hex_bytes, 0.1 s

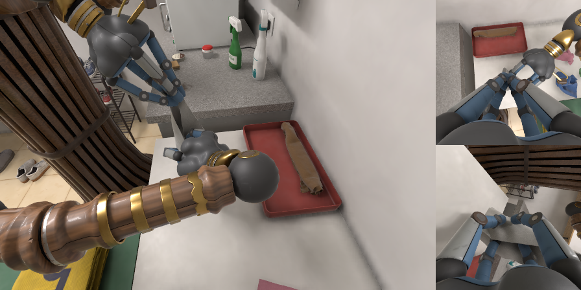R -117 420 359, -56 53 64, 22 -65 73, 22, tips 0 -21 179, 21 0 179, 0 20 179, -21 0 179. L -112 251 390, 61 79 -3, 53 -44 -72, 0, tips 0 7 182, 11 -2 184, 0 -11 182, -11 -1 182. Base. Camera 1419, -4 74 68, 100 5 0

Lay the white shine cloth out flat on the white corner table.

7E27D8816800800800E3D800800800800800800800800800800800800800800800800800800FFF800800800800800800800800800800800800800800800
